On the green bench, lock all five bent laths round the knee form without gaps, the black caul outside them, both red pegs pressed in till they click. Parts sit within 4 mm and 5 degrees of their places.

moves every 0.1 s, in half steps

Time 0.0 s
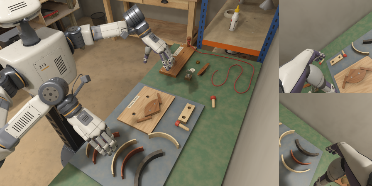C544 R452638345500600500584500446096t515488623i521606624m504606625r487607622l472604602e363627327 L504630432500600500416500554096t515512623i521394624m504394625r487393622l472396602e480623517

hold
B500504500
B500514500
B500529500
B500543500
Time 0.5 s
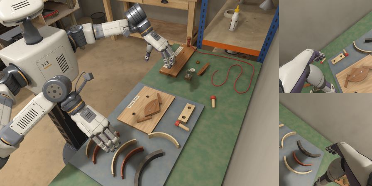C544 R455638350500600500584500446096t515488623i521606624m504606625r487607622l472604602e366627331 L507629437500600500416500554096t515512623i521394624m504394625r487393622l472396602e483623522

B500554501
B500562501
B500565500
B500563500
B500558500
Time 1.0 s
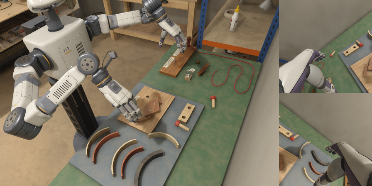C544 R473638378500600500584500446096t515488623i521606624m504606625r487607622l472604602e383627357 L526630466500600500416500554096t515512623i521394624m504394625r487393622l472396602e500623548

B500549500
B500538500
B500523500
hold
hold
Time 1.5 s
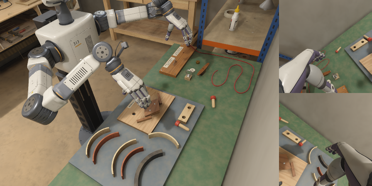C544 R481638391500600499584500446096t515488623i521606624m504606625r487607622l472604602e392627372 L534630478500600499416500554096t515512623i521394624m504394625r487393622l472396602e509623562

hold
hold
hold
hold
hold
